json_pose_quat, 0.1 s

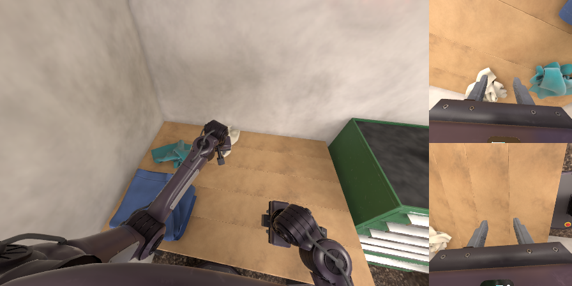R 323 -147 931, 30 0 -95, -95 0 -30, 50. L 593 70 921, 31 2 -95, -23 97 -5, 50. Base. Head 9 49. Camera 131 11 1521, 65 10 -75, 15 -99 0
{"right": {"position": [0.323, -0.147, 0.931], "rotation": [0.106, -0.699, 0.699, -0.106], "gripper": 0.050}, "left": {"position": [0.593, 0.070, 0.921], "rotation": [0.156, -0.116, 0.981, -0.008], "gripper": 0.050}, "base": [0.000, 0.000, 0.000], "head": [0.151, 0.850]}

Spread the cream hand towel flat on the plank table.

{"left": {"position": [0.634, 0.059, 0.912], "rotation": [0.155, -0.053, 0.987, -0.005]}}
